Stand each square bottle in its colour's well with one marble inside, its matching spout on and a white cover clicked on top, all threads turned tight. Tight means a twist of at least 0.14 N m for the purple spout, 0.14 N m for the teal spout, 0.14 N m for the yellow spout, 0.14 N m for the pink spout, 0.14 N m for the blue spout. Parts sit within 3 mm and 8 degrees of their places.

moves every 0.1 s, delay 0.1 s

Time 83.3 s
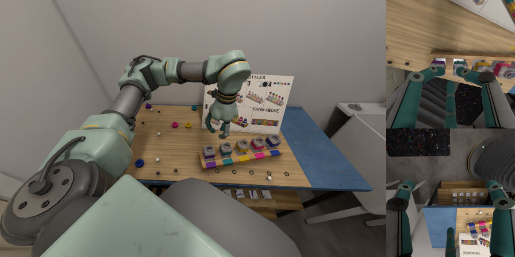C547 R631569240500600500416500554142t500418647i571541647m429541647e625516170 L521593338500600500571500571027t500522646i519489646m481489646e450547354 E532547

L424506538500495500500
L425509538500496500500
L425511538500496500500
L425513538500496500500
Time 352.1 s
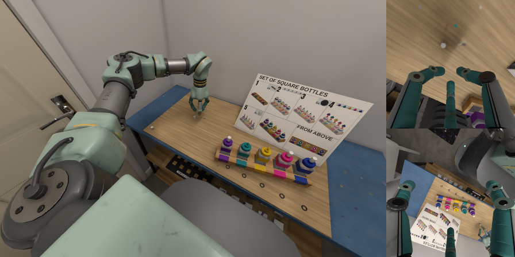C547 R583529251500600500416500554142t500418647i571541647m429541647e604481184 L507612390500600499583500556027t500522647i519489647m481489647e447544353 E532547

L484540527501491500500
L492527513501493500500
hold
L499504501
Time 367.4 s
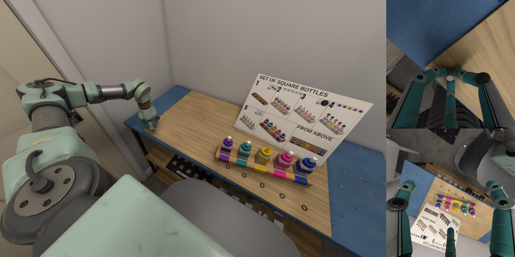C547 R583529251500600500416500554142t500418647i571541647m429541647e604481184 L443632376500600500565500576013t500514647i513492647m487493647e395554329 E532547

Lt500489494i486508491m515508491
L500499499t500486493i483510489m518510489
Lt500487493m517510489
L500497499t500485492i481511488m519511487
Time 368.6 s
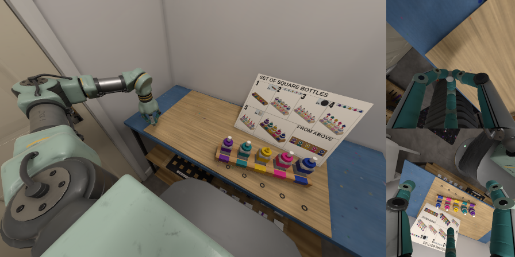C547 R583529251500600500416500554142t500418647i571541647m429541647e605481184 L450619374500600500565500576008t500511645i511493645m490496645e396551329 E532547

L571468468
L573470468
L574472467
L575475467
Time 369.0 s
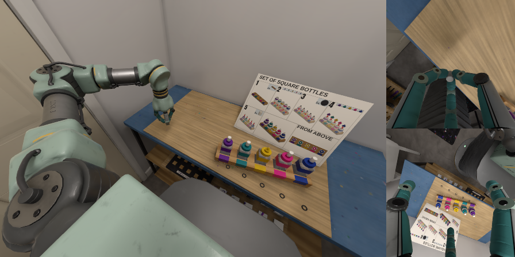C547 R583529251500600500416500554142t500418647i571541647m429541647e604481184 L474608364499600501565500576008t500511645i511493645m490496645e410544340 E532547

L575476467
L576478467
L576479467
L576480467
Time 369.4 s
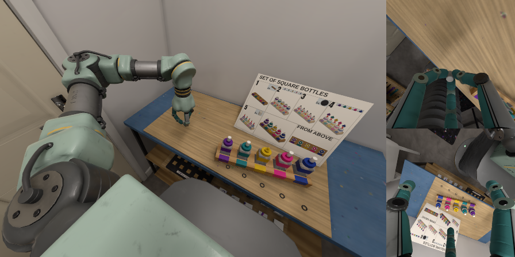C547 R583529251500600500416500554142t500418647i571541647m429541647e604481184 L494602355499600500565500576008t500511645i511493645m490496645e425541347 E532547

L576481467
L576482467
L576483467i482513488m518506490
L577484467
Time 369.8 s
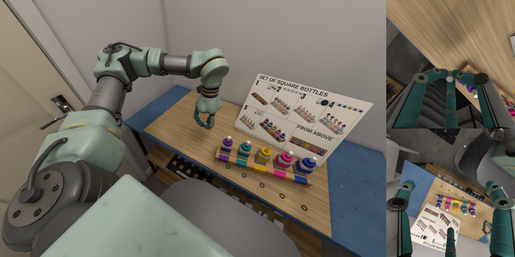C547 R583529251500600500416500554142t500418647i571541647m429541647e604481184 L520595344499600500565500576008t500511645i512493645m490495645e454536353 E532547

L577485467
L577486467
L577489467
L576494467t500487493m516506490
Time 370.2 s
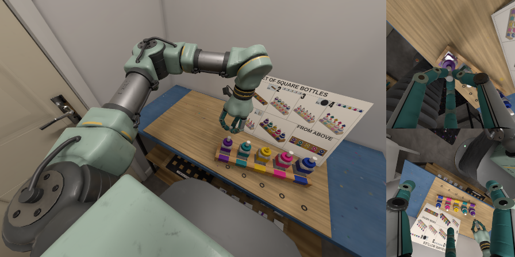C547 R583529251500600500416500554142t500418647i571541647m429541647e604481184 L544591335499600500565501576008t500511645i512494646m491495645e480533349 E532547

L574502468
L568510470i482511488m515506491
L553519476
L536524483
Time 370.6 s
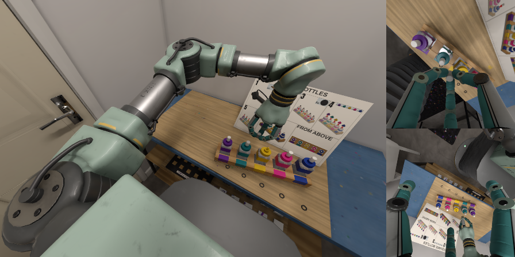C547 R583529251500600500416500554142t500418647i571541647m429541647e603481184 L567592325499600500565501576008t500511645i513494646m491495645e502534341 E532547

L518520491
L507512496
L501504499
Lt501488493
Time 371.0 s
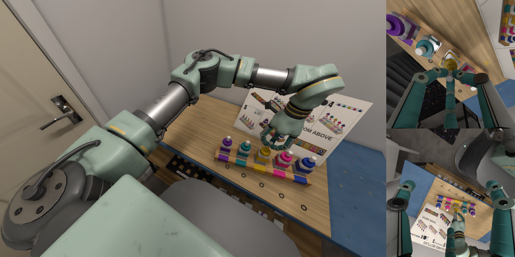C547 R583529251500600500416500554142t500418647i571541647m429541647e603481184 L574598322499600500565501576008t500511645i513494646m491495645e506538339 E532547

hold
Lt501488493i481512487
hold
Lt501487493i480512486
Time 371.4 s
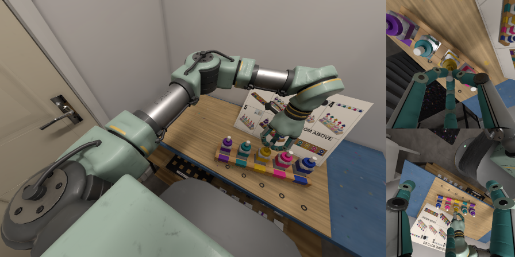C547 R583529251500600500416500554142t500418647i571541647m429541647e603481184 L575598322499600500565500576008t500511645i513494646m491495645e506538339 E532547

L497499500
L496499501
hold
hold
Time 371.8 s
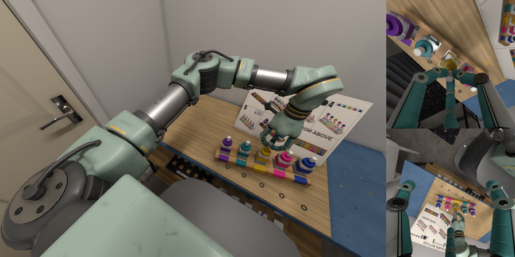C547 R583529251500600500416500554142t500418647i571541647m429541647e603481184 L574598322499600500565500576008t500511645i512494646m491495645e506538339 E532547

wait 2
L498499499
L498499498500500499500
L498501498t501487493m516506491
L499503498t501487493
L499506499t501487493
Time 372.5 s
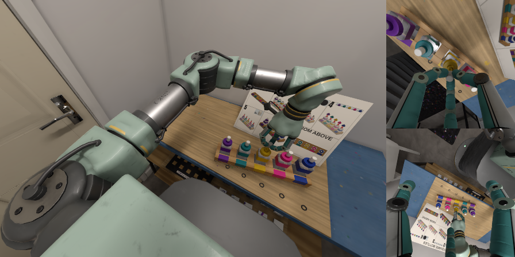C547 R583529251500600500416500554142t500418647i571541647m429541647e603481184 L574599322500600500565500576008t500511645i512494646m491494645e506539339 E532547

L499508499t501487493m515506491
L499509499t501487493
L498509499t501487493
L498509500t501488493
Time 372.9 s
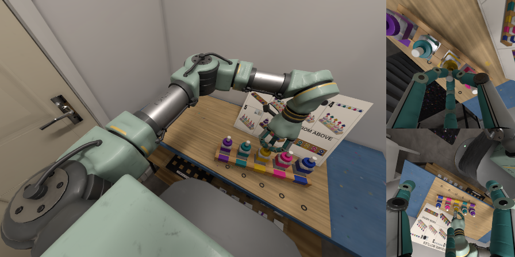C547 R583529251500600500416500554142t500418647i571541647m429541647e603481184 L574601322500600500565500576008t500511645i512494646m490494645e506541339 E532547

L498508500t502488493
L498507500t502487493i480512486
L498506500t502487493
Lt502487493i479512485m516507491
